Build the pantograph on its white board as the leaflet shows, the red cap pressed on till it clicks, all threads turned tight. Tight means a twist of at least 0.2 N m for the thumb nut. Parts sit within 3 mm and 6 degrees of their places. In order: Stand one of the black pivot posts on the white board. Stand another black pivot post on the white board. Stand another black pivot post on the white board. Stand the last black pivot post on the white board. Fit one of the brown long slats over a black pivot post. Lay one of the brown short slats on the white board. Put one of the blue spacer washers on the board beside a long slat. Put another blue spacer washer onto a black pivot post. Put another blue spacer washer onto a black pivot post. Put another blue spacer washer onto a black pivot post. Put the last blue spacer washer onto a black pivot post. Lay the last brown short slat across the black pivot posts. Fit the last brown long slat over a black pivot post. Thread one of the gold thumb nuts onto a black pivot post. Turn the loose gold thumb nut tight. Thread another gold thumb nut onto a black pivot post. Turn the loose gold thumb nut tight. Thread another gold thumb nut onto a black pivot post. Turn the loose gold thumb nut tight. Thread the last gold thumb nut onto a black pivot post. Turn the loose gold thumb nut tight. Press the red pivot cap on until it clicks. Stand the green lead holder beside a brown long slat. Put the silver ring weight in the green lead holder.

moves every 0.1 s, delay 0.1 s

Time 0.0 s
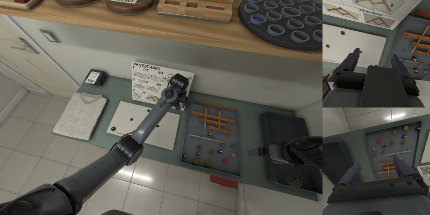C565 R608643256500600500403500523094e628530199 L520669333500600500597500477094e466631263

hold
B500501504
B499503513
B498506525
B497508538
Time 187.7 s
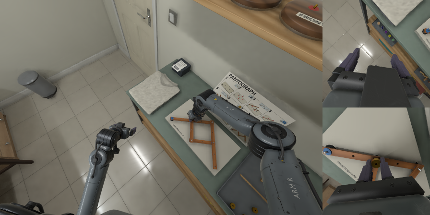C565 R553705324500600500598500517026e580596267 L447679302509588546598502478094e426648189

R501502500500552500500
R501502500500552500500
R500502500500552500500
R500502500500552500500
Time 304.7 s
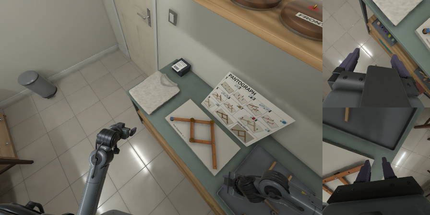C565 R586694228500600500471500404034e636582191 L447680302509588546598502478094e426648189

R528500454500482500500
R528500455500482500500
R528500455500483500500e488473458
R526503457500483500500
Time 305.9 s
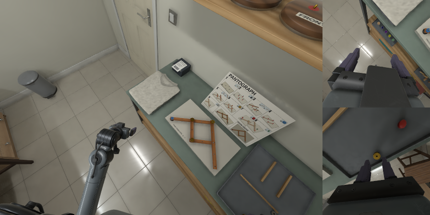C565 R611700188500600500532500405034e630562160 L447680302509588546598502478094e426648189

hold
R499500500
hold
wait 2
R500513499
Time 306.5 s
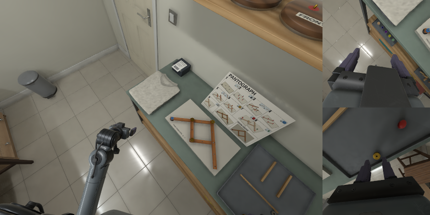C565 R611700188500600500532500405034e630562160 L447680302509588546598502478094e426648189

R499526498
R498527499
R499522500
R501516500
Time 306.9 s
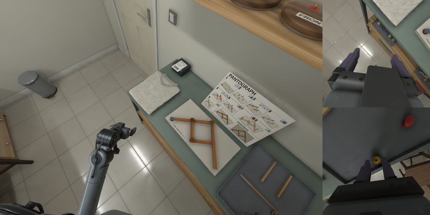C565 R611710188500600500532500405034e633568167 L447680302509588546598502478094e426648189

R500510500
R500505500
R500502500
hold
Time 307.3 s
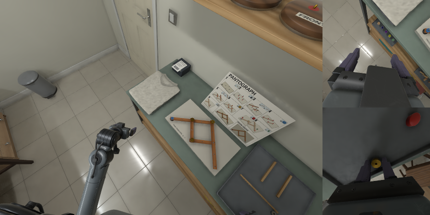C565 R611714187500600500532500405034e634573171 L447680302509588546598502478094e426648189

hold
R500500500500500500466
hold
hold
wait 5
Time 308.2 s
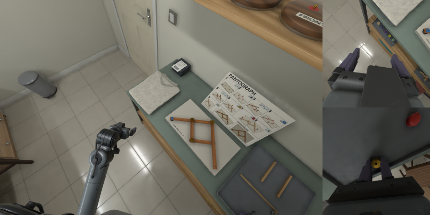C565 R611714188500600500532500405026e634573171 L447680302509588546598502478094e426648189

hold
hold
R500491500
R500480501500499500500
R500470501500493500500
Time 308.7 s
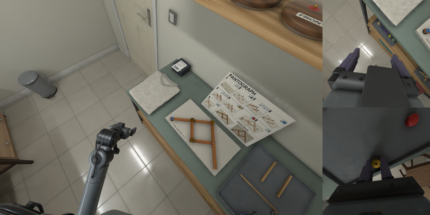C565 R611711188500600500533500405026e634572170 L447680302509588546598502478094e426648189

R499464504500486500500
R496467517500483500500
R492475531500482500500
R489485541500482500500
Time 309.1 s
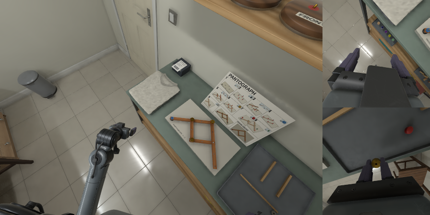C565 R609697193500600500551500414026e630561161 L447680302509588546598502478094e426648189

R487494546500483500500
R487498547499483500500
R487500546499483500500
R488500547500482500500
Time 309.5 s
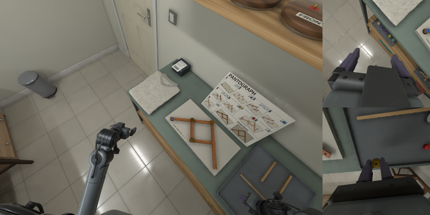C565 R604694213500600500573500431026e633568169 L447680302509588546598502478094e426648189

R488500547500482500500
R488500546500483500500
R488500546500483500500
R488500547500483500500
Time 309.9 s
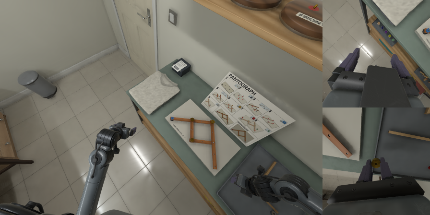C565 R598694233500600500588500453026e636578184 L447680302509588546598502478094e426648189

R488500547500483500500
R488500546500483500500e494514543
R488500546500483500500e492511543
R488499546500482500500e490510542
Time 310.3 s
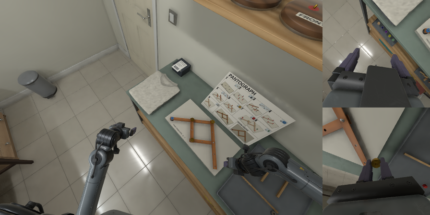C565 R593694254500600500598500478026e634586203 L447680302508588546598502478094e426648189

R488500545500482500500
R488500544501483500500
R489500540501484500500
R491500533500484499500
